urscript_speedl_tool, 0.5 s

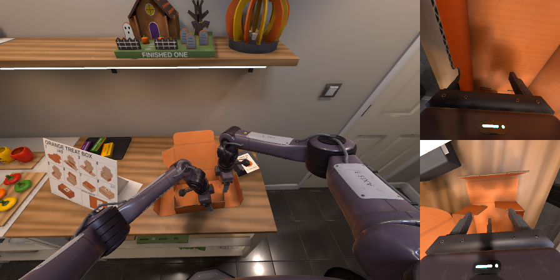R 64 689 389, -3 100 -2, 15 -2 -99, 84. L -3 767 334, 26 97 1, -15 3 99, 89. Base. Head -7 46. Camera 785, 0 72 70, 100 0 0

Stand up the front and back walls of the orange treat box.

speedl(in_tool([0.000, 0.030, 0.029, 0.07, -0.01, 0.00]), a=5) # right
rq_move(84) # right
speedl(in_tool([0.000, -0.001, 0.000, 0.00, 0.00, 0.00]), a=5) # left
rq_move(53) # left
set_base([0.000, 0.000, 0.000])
set_head([0.00, 0.00])
